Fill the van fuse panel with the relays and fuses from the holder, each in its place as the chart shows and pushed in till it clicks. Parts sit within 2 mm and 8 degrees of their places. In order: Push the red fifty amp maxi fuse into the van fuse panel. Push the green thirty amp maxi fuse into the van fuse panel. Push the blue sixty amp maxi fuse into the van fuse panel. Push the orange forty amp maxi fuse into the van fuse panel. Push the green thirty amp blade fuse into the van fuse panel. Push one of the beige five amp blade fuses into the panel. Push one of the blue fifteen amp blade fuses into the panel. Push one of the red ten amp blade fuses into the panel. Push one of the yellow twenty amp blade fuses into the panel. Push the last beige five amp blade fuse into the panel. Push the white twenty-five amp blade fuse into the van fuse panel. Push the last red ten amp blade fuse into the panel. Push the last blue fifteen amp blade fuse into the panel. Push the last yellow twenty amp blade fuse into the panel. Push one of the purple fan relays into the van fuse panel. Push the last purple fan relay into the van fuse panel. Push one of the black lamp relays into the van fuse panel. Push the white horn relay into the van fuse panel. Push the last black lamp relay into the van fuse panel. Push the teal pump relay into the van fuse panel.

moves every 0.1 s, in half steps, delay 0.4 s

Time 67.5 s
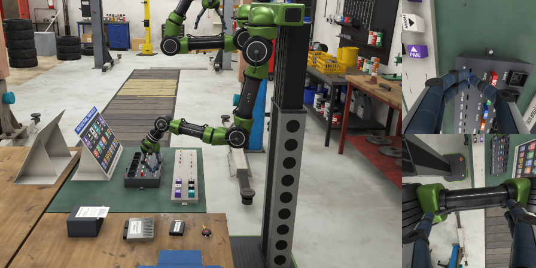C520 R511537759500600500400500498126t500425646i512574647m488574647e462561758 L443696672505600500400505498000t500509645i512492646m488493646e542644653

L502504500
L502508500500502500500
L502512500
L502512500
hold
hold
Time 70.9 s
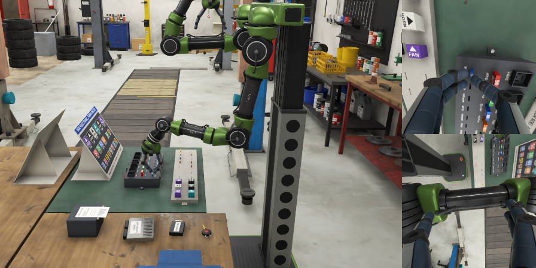C520 R511537759500600500400500498126t500425646i512574647m488574647e462561758 L445696674505600500400505499005t500512645i512489646m488490646e543644653

L602510598502498500500
L602516598
L602520596
L600524596
L590530586
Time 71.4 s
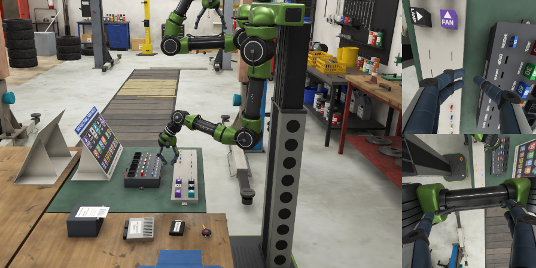C520 R511537759500600500400500498126t500425646i512574647m488574647e462561758 L464695692505600499400505499015t500517645i512484646m488484647e554645651

L576534572
L555536549
L533538531
L516534514
L508530506
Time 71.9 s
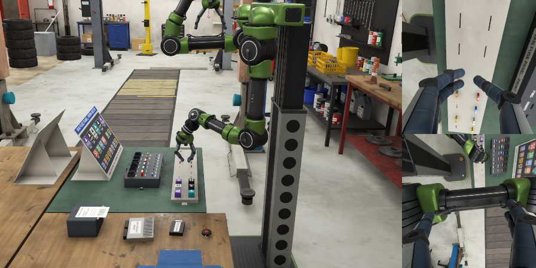C520 R511537759500600500400500498126t500425646i512574647m488574647e462561758 L483699711504600500400504498015t500517645i512484646m488484647e558646649

L504518500500498500500
hold
L502502500
L502500500500500500500
hold
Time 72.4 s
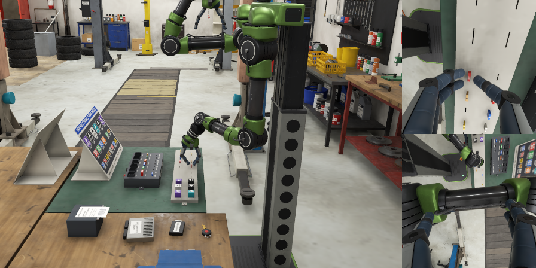C520 R511537759500600500400500498126t500425646i512574647m488574647e462561758 L489707717505600500400505498015t500517645i512484646m488484647e558646649

hold
L502502498t500496500i500504500m500505500
L502504498
Li500504500m500505500
Lt500496500i500504500m500505500
Li500504500m500505500
L500498498t500496500i500504500m500505500
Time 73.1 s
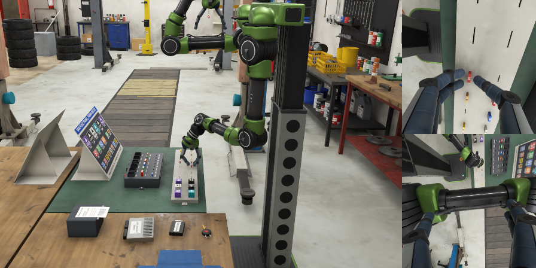C520 R511537759500600500400500498126t500425646i512574647m488574647e462561758 L489707717505600500400505497015t500516645i512485646m488485647e558646650

L496480496t500496500i500504500m500505500
L486462488t500501500i500505500m500500499
L461448469t500497498i500503499m500504498
L435446447t500491496i500506497m500507496
L412452428t500490496i500504497m500507497
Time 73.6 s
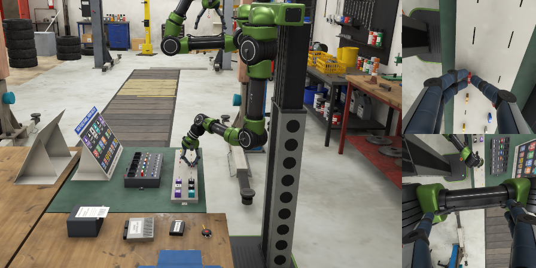C520 R511537759500600500400500498126t500425646i512574647m488574647e462561758 L489708717505600500400505497003t500511645i512490646m488492647e558646650

L400460418
L394470414500502500500i500506498
L392476414t500493497
L392482412i500507497
L392486414t500492496m500507497
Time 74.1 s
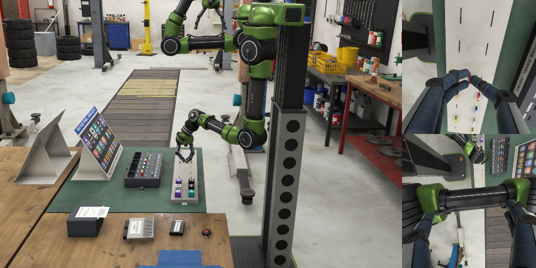C520 R511537759500600500400500498126t500425646i512574647m488574647e462561758 L480699710505600500400505497000t500510645i512492646m488493646e557646650

L402492420t500490496i500508496m500508497
L414496430t500489495i500509496m500509496
L433502445
L453508459t500491496i500507497m500508497
L473514475t500493497i500506498m500506498
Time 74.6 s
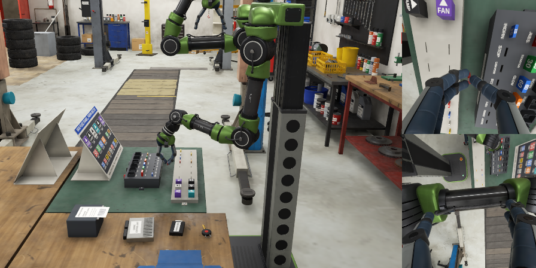C520 R511537759500600500400500498126t500425646i512574647m488574647e462561758 L458695692506600501400506498000t500509645i512492646m488493646e549645654

L488518488
L498514496
hold
hold
hold
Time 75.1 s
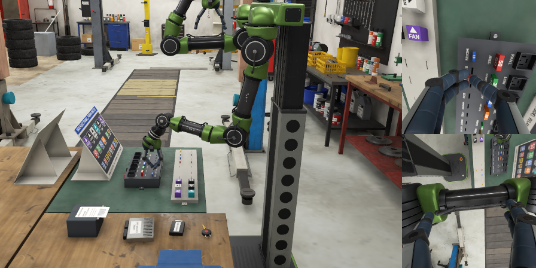C520 R511537759500600500400500498126t500425646i512574647m488574647e462561758 L444695681506600501400506498000t500509645i512492646m488493646e541644655

L502500500
hold
L500502500500506500500
L498504500500518500500
L498508500500524500500
L498512500
L500510500
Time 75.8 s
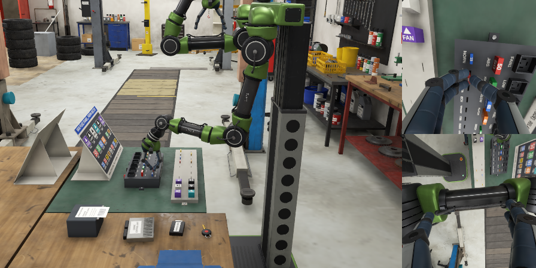C520 R511537759500600500400500498126t500425646i512574647m488574647e462561758 L443697681505600500400505498000t500509645i512492646m488493646e541644655

L502506500
Li500508496m500507497
Lt500492497i500509496m500508497
Lt500490496m500509496
Li500510496m500510496
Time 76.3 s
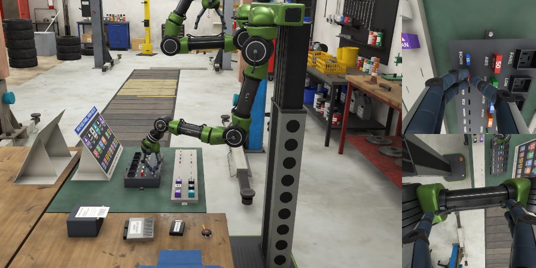C520 R511537759500600500400500498126t500425646i512574647m488574647e462561758 L443699681506600500401506509000t500509644i512492646m488493647e540644655

L502502500t500488494i500512495m500512495
L502510500t500482490i500517492m500517492
L502518500t500481489i500517491m500517491
L504524500t500482490i500518491m500518491
L504530500t500483491
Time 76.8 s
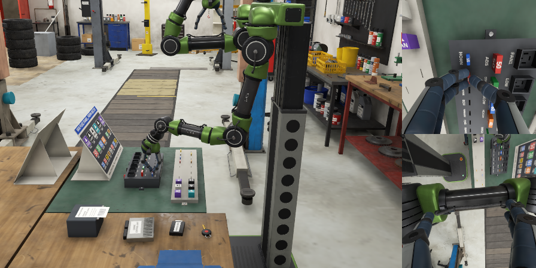C520 R511537759500600500400500498126t500425646i512574647m488574647e462561758 L443700681505600500401505509000t500509644i512492646m488493647e540644655

hold
Lt500482491i500516493
L504516502
L504508502
L504500502
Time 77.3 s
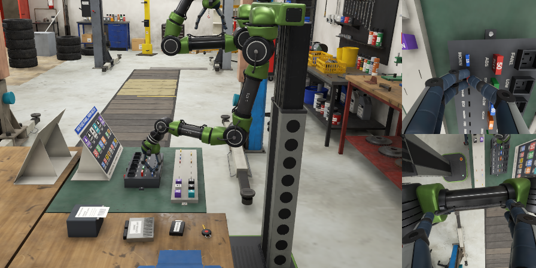C520 R511537759500600500400500498126t500425646i512574647m488574647e462561758 L443701681505600500401505509000t500507643i512493645m488493646e540644655

L504494502500500500500
hold
L504496502
hold
hold
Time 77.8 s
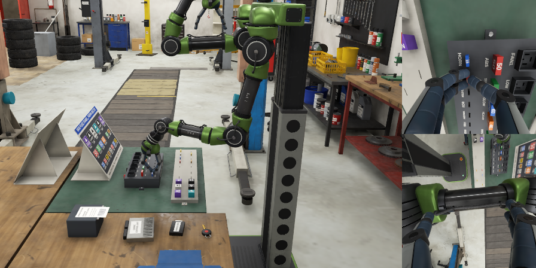C520 R511537759500600500400500498126t500425646i512574647m488574647e462561758 L443701681505600500401505510000t500506643i512493646m488492646e540644655

hold
hold
Lt500491496i500507497m500510496
Lt500500499i500501500m500501500
L502488504t500501500i500498500m500499500
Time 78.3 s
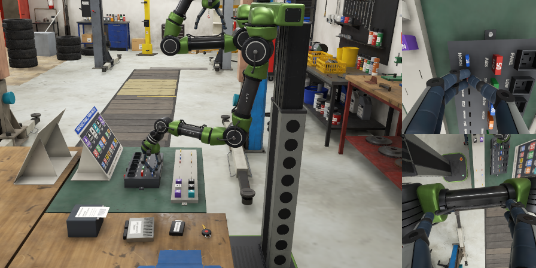C520 R511537759500600500400500498126t500425646i512574647m488574647e462561758 L443700681505600500401505510000t500507643i512494646m488492647e540644654

L506476508t500502500i500498500m500497500
L519468532500498500500t500503500i500497499m500496499
L539468563t500506500i500494499m500493499
L558480591500496500500t500506501i500494500m500494500
L568486610500494500500t500505502i500495501
L573494618500494500500
L575498620500494500500t500502501
L575504620500494500500i500499500
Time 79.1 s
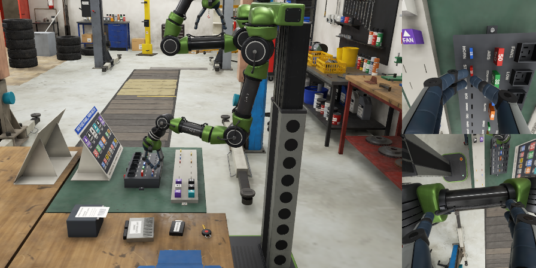C520 R511537759500600500400500498126t500425646i512574647m488574647e462561758 L445696685505600500401505509005t500511643i512490646m488488646e542644655

L575506620t500501500
L575508620502494500500
L575508620
L575510620502494498500
L573512620500494498500
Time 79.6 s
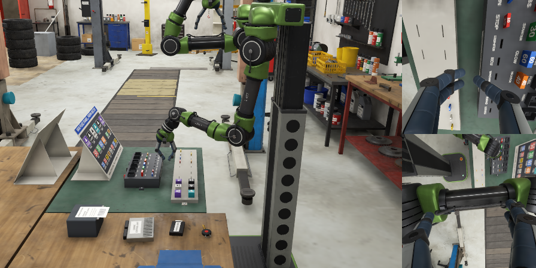C520 R511537759500600500400500498126t500425646i512574647m488574647e462561758 L459695708505600499400505505015t500516645i512485647m488485647e545644658

L573516620500494498500
L573518618500494500500
L568522606
L558526587502496500500
L541530561
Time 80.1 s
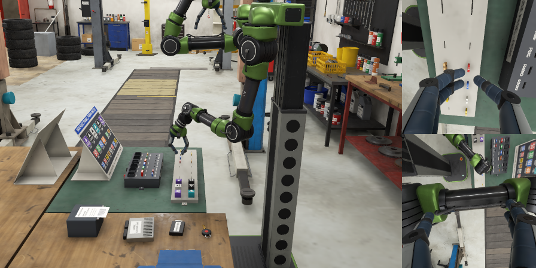C520 R511537759500600500400500498126t500425646i512574647m488574647e462561758 L474697733505600500400505501016t500517645i512484647m488484647e544643666

L525534537
L514532518
L506528506
hold
L502508498
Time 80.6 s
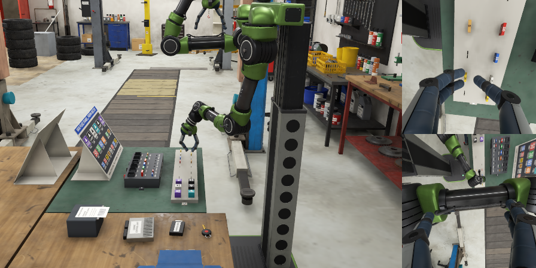C520 R511537760500600500400500498126t500425646i512574647m488574647e462561758 L487702754505600500400505498016t500517645i512484647m488484647e543640678

L502502498
hold
hold
L502502498t500496500i500504500m500504500
L502504498i500505500m500505500
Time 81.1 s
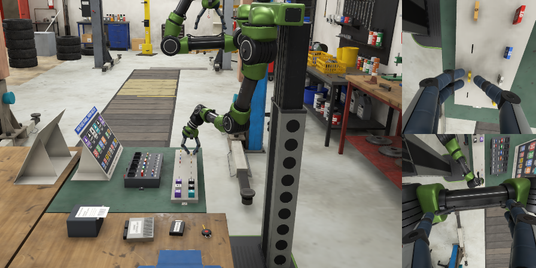C520 R511537759500600500400500498126t500425646i512574647m488574647e462561758 L488707756505600500400505498016t500517645i512484647m488484647e542639680

Lt500495500i500505500m500505500
Lt500495500i500505500m500505500
Lt500495500i500505500m500505500
L500496496t500495500i500505500m500505500
L496480492t500501500i500503500m500503500
L490462482t500495498i500504498m500504498
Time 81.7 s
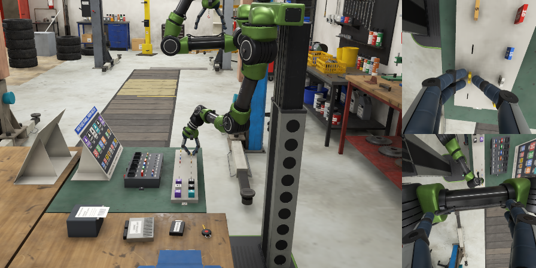C520 R511537760500600500400500498126t500425646i512574647m488574647e462561758 L488708756505600500400505498008t500513645i512488647m488488647e542639680

L473452455t500490495i500507496m500507496
L454452427t500486493i500509495m500509495
L438460403
L428464390i500509496m500510496
L427472386
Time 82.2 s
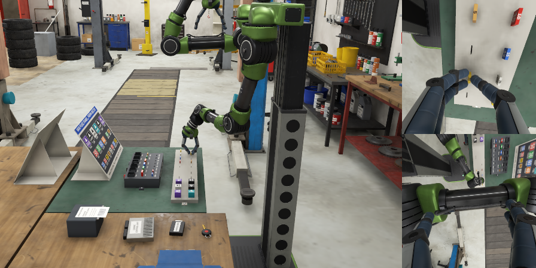C520 R511537760500600500400500498126t500425646i512574647m488574647e462561758 L488706755505600500400505498002t500511646i512492647m488492647e542639679

L425476384t500489495
L425482384
L425484384
L423488384
L423488384
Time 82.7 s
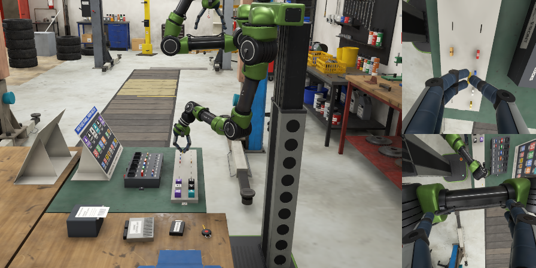C520 R511537759500600500400500498126t500425646i512574647m488574647e462561758 L475698737506600501400506498000t500509644i512492646m488492646e543642669

L425492384
L426494386
L432498396
L442500411
L456504431
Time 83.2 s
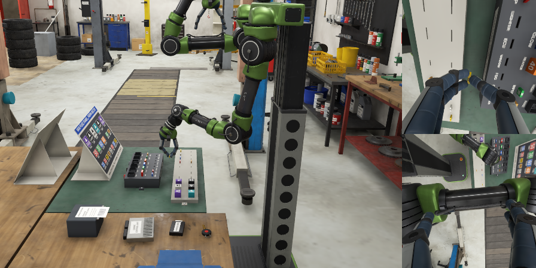C520 R511537759500600500400500498126t500425646i512574647m488574647e462561758 L459695714506600501400506498000t500509644i512492646m488492646e542644661

L469508449
L483514470
L492518484
L498514494
hold
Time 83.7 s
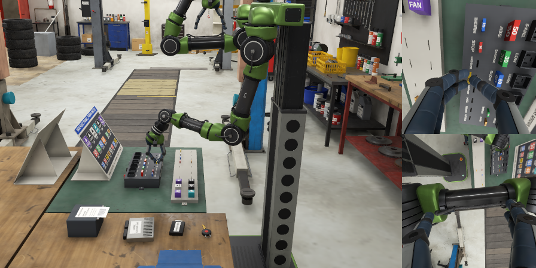C520 R511537759500600500400500498126t500425646i512574647m488574647e462561758 L446694694506600501400506498000t500509644i512492646m488492646e539643658

hold
hold
hold
L502504500498494500500
L502508500498488502500
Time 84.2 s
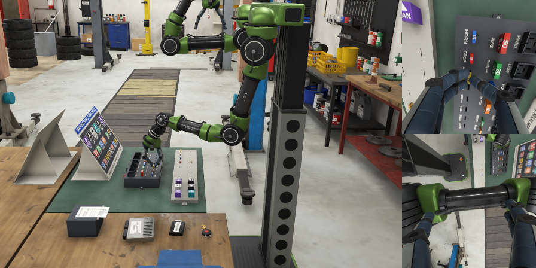C520 R511537759500600500400500498126t500425646i512574647m488574647e462561758 L443697690505600500400505498000t500509644i512492646m488492646e538643657

L502510500
L502510500
L504508500500498500500
hold
hold
hold
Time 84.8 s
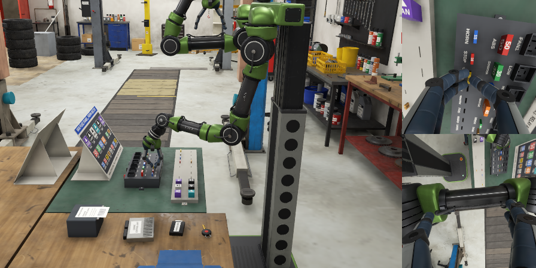C520 R511537759500600500400500498126t500425646i512574647m488574647e462561758 L443698690505600500400505493000t500509644i512492646m488492646e538643658

L502508498t500487494i500511495m500513494
L502518498t500481490i500516492m500518491
L504524498t500480489i500517492
L506526498
L506526498
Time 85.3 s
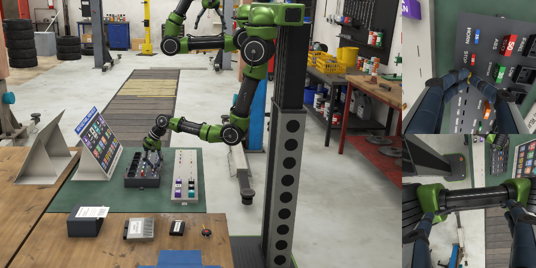C520 R511537759500600500400500498126t500425646i512574647m488574647e462561758 L443700690505600500400505492000t500509644i512492646m488492646e538643658

L506522498500500498500
L506514498
L504506498
L504498498
L504492498
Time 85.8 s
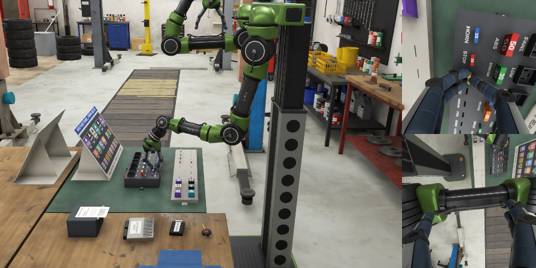C520 R511537759500600500400500498126t500425646i512574647m488574647e462561758 L443701690504600500400504492000t500508644i512493645m488493646e538643658

hold
hold
Lt500479489
hold
hold
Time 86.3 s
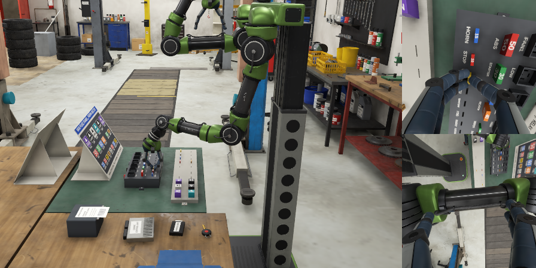C520 R511537759500600500400500498126t500425646i512574647m488574647e462561758 L443701690505600500400505492000t500508644i512493646m488493646e538643658

hold
Lt500489495i500508497m500509497
Lt500500499i500501500m500501500
L502484498t500502500i500499500m500499500
L506474502t500502500i500497500m500497500
L526464519t500502500i500496500m500496500
L549464541t500504500i500493500m500493500
